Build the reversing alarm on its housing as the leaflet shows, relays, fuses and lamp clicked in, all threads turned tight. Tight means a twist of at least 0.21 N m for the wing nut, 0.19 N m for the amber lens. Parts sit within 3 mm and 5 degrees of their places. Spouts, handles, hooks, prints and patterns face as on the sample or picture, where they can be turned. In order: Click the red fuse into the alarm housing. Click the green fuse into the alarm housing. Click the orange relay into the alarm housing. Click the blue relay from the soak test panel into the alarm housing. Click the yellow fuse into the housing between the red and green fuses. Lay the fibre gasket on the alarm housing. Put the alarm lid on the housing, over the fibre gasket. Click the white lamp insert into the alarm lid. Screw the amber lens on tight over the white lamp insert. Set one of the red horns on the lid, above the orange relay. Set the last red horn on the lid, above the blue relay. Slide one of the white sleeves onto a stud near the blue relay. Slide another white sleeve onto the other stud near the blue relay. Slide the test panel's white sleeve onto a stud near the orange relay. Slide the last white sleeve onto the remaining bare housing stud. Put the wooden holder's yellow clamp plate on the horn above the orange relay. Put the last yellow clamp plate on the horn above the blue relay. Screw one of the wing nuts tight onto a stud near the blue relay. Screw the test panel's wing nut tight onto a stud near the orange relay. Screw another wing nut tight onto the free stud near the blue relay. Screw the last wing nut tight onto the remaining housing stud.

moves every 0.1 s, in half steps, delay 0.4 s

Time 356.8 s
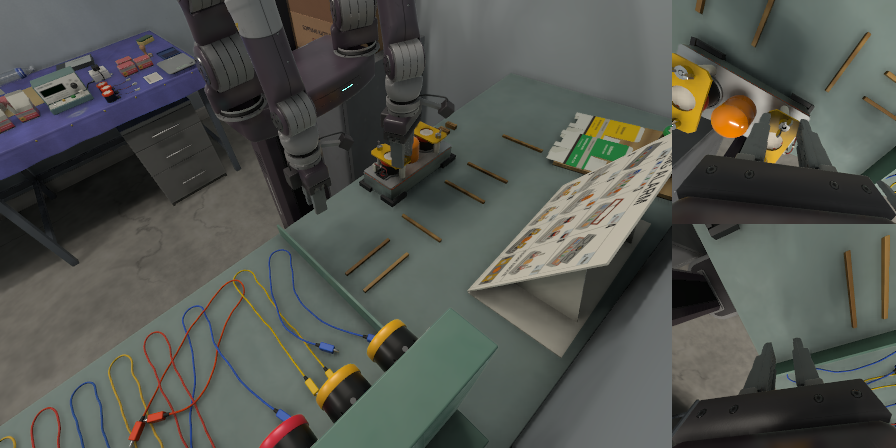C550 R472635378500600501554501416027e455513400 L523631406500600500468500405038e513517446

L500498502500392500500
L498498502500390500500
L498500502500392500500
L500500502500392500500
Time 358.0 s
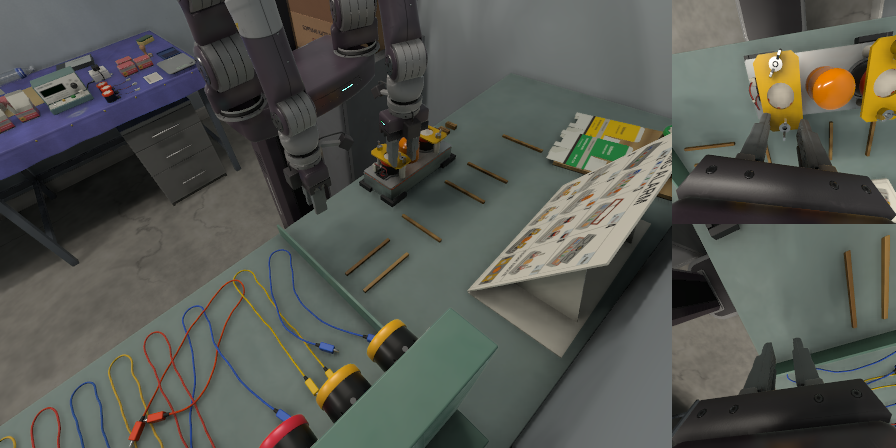C550 R472635378500600501554501416027e455513400 L523631406499600500583501555038e514517446

L500500502500392500500
L500498502500392500500
L500498502500392500500
L498498504498392500500
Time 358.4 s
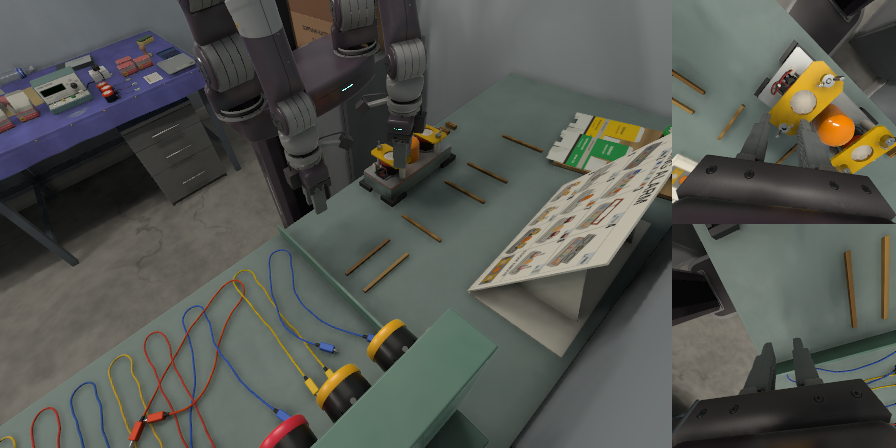C550 R472635378500600501554501416027e455513400 L523631406500600499515501599038e513517446

L498498504498392500500
L498498502500392500500
L500500502500390500500
L500500502500400500500
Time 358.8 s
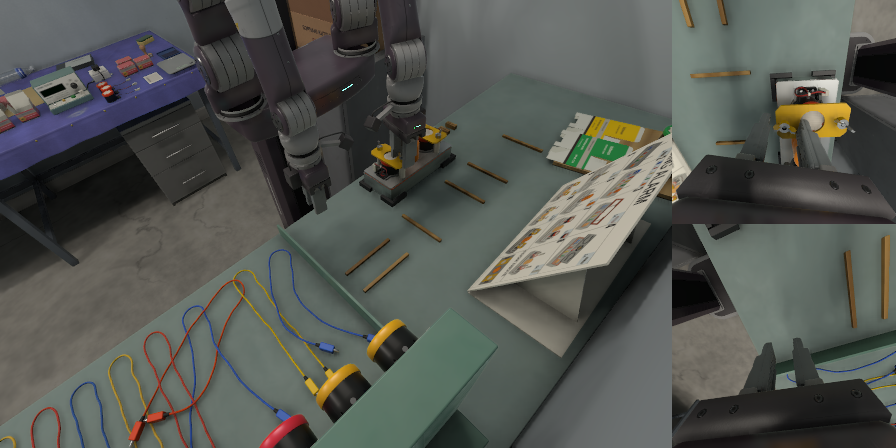C550 R472635378500600501554501416027e455513400 L523631406500600499438501578038e513517446

L500498504500438500500
hold
hold
L498498502500500500462
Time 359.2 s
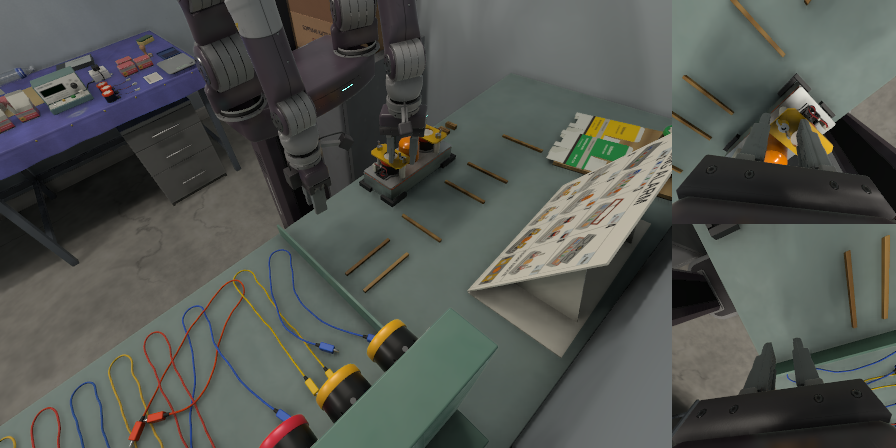C550 R472635378500600501554501416027e455513400 L523631406500600499400500509038e513517446

hold
hold
hold
L498500502500508498500
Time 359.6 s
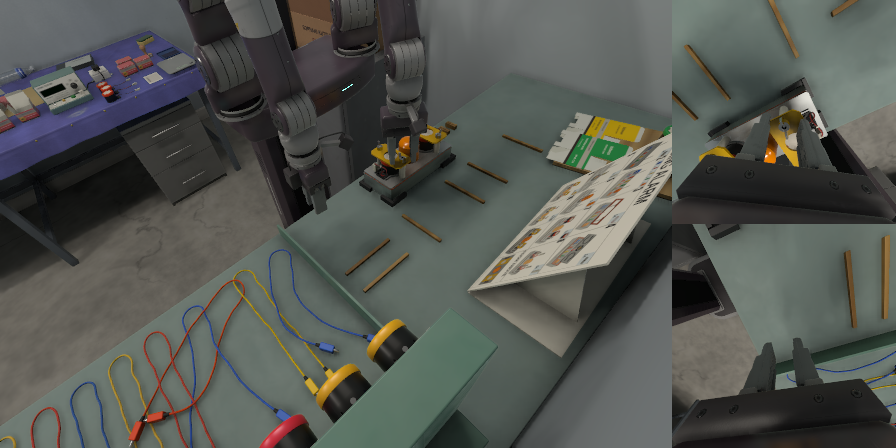C550 R472635378500600501554501416027e455513400 L523631406500600499400500499027e513517446

L498500502500546500500
L498502502500588500500
L498502502500606500500
L500502502500610500500
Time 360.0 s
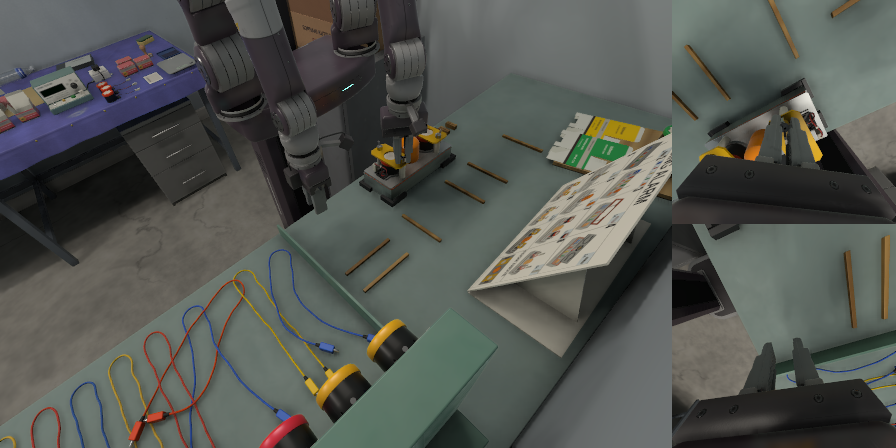C550 R472635378500600501554501416027e455513400 L523631406501600499400501502013e513517446

L500502502500608500500
L498502502500608500500
L498502502500608500500
L498502502500608500500
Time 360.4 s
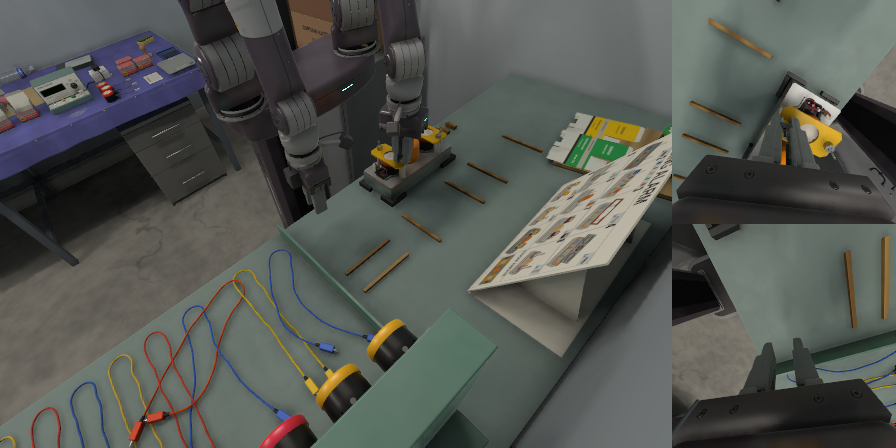C550 R472635378500600501554501416027e455513400 L523631406500600499427501569012e513517446

L498502500500610500500
L498502500500610500500
L498502500500610500500
L498502500500608500500
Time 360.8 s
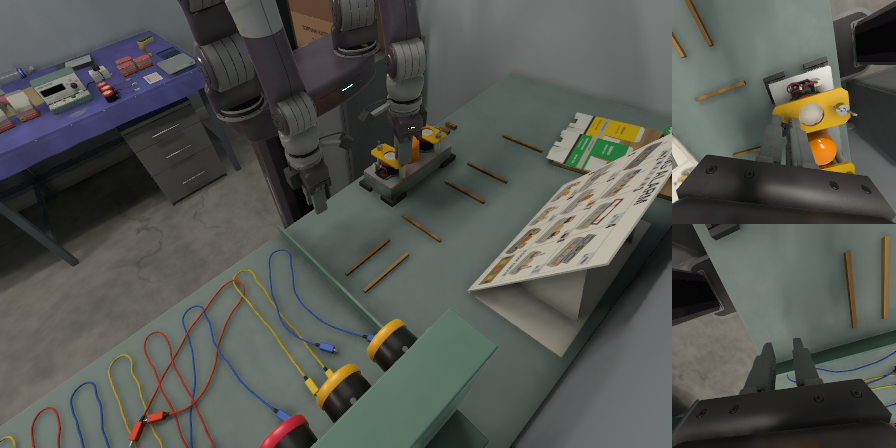C550 R472635378500600501554501416027e455513400 L523631406500600499501501600012e513517446

L498502500500610500500
L498502502500608500500
L498502502500608500500
L496502502500608500500
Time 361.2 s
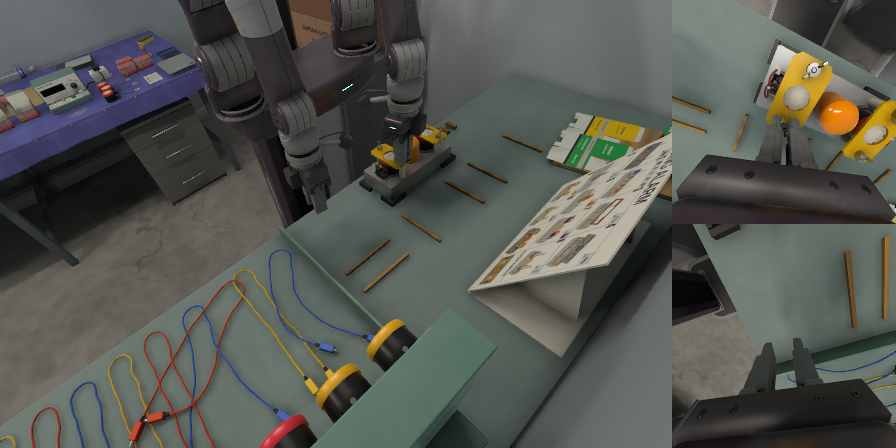C550 R472635378500600501554501416027e455513400 L523631406500600500574500567012e513517446

L496502502500610500500
L496502502500610500500
L496502502500610500500
L496502502500610500500
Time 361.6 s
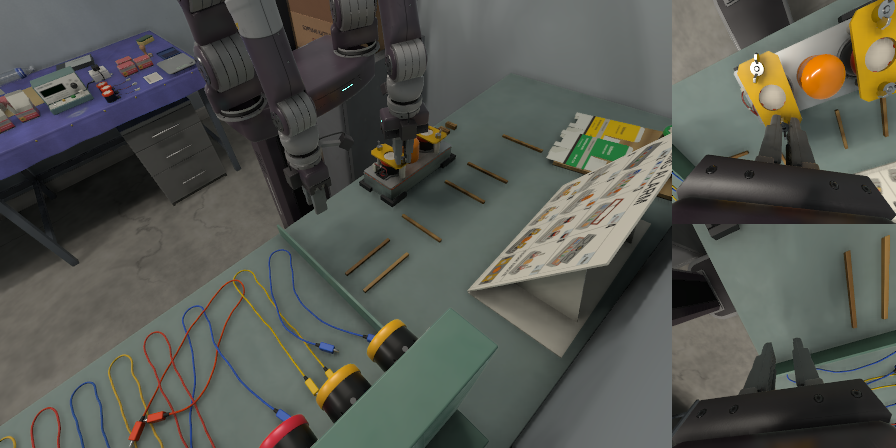C550 R472635378500600501554501416027e455513400 L523631406500600500600500491012e513517446

L496502502500610500500
L498502502500608500500
L498502502500610500500
L498502502500610500500
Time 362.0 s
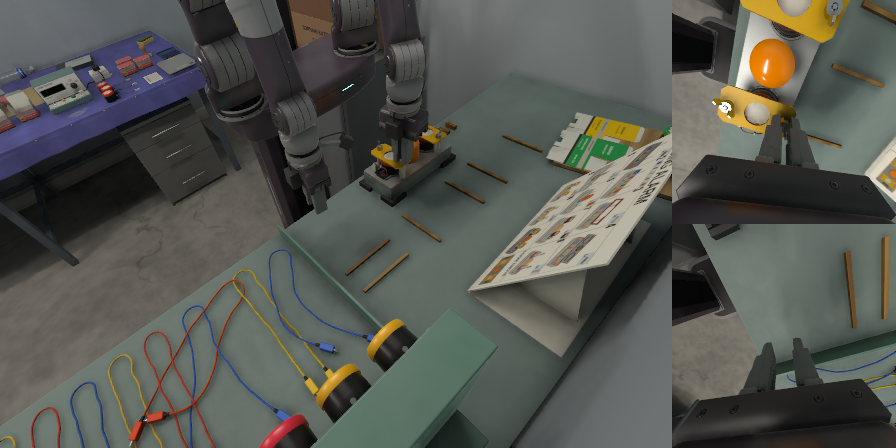C550 R472635378500600501554501416027e455513400 L523631406501600500560500420012e513517446

L498502502500610500500
L498502502500610500500
L498502502500610502500
L498502502500600502500
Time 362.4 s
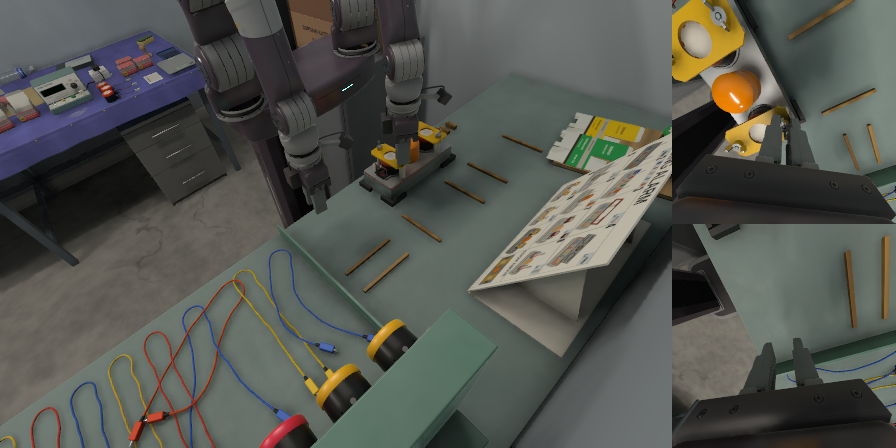C550 R472635378500600501554501416027e455513400 L523631406501600500482500402012e513517446

L498502502500564500500
hold
hold
hold
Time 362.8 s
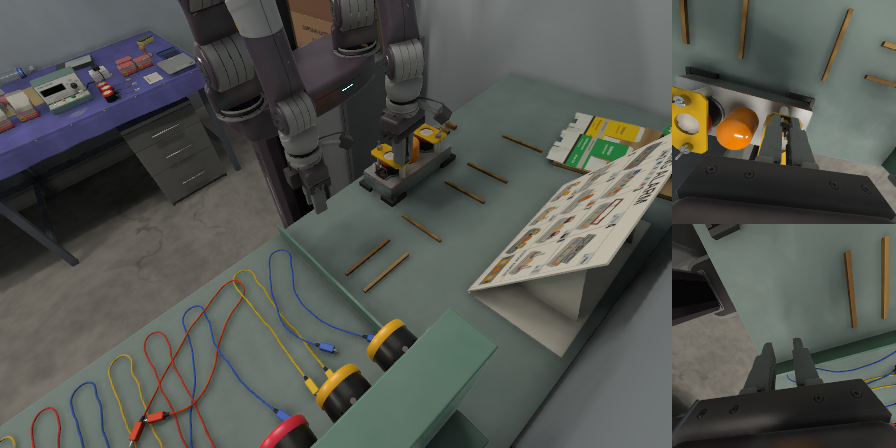C550 R472635378500600501554501416027e455513400 L523631406501600499417501444012e513517446

L498502502500500500525
hold
hold
L500498502
L500496502500476500500
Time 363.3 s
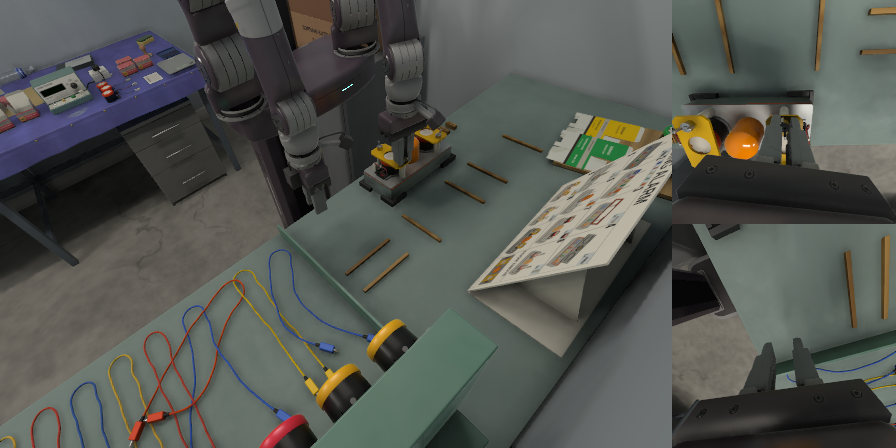C550 R472635378500600501554501416027e455513400 L523631406501600499412501453012e513517446

L498496502500432500500
L498498502500402500500
L500498502500392500500
L500498502500390500500
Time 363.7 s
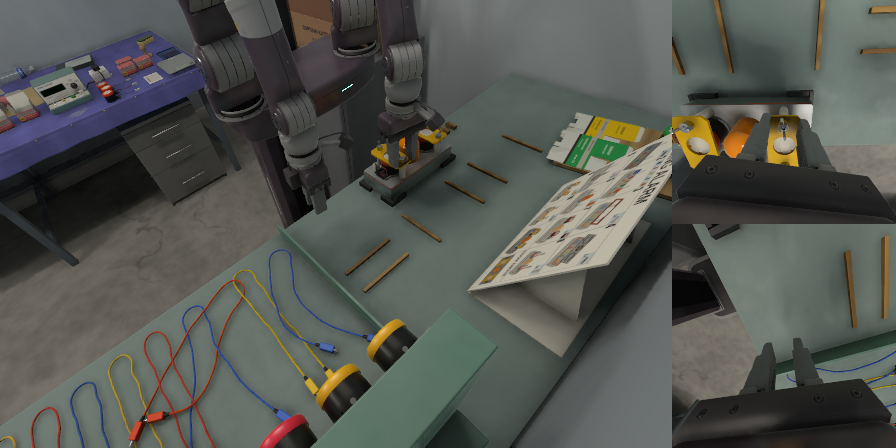C550 R472635378500600501554501416027e455513400 L523631406501600500413501451037e513517446

L500498502500392500500
L498500502500394500500
L498500502500392500500
L500498500500390500500
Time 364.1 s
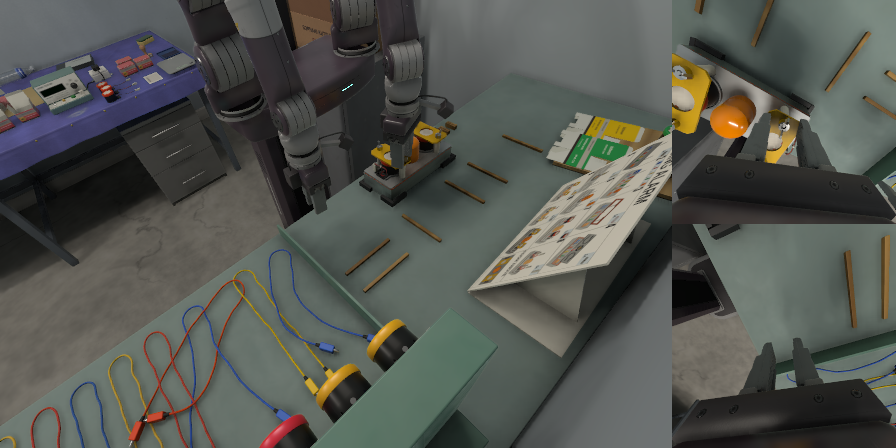C550 R472635378500600501554501416027e455513400 L523631406501600500468501405037e513517446

L500498500500392500500
L500498502500392500500
L500498502500392500500
L500498502500392500500
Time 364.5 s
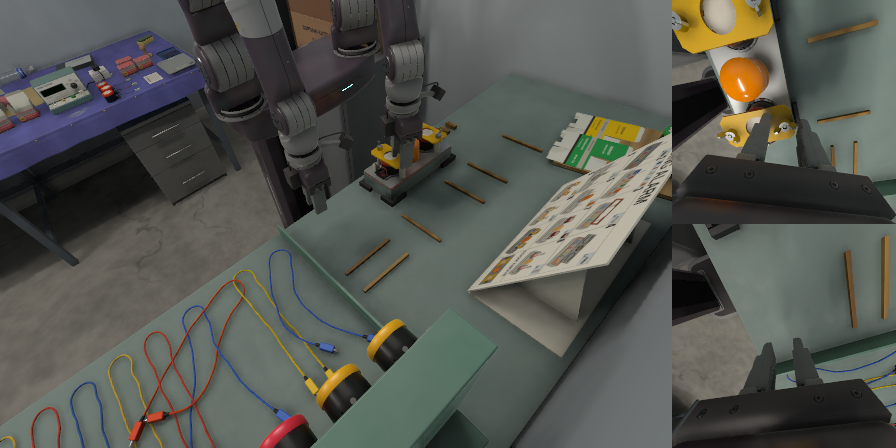C550 R472635378500600501554501416027e455513400 L523631406500600501548500412037e513518445

L500500502500392500500
L500500502500392500500
L500498502500392500500
L500498502500394500500
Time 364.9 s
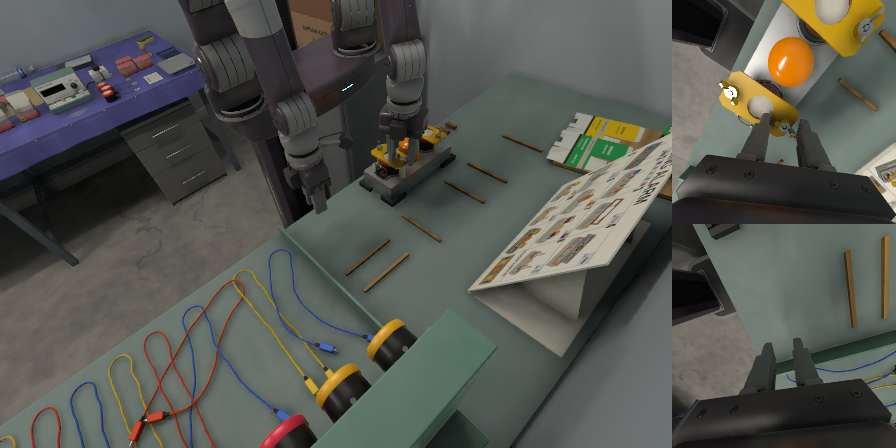C550 R472635378500600501554501416027e455513400 L523631406499600500597501476037e513518446

L500498502500392500500
L500498502500392500500
L500498502500392500500
L500498502500392500500
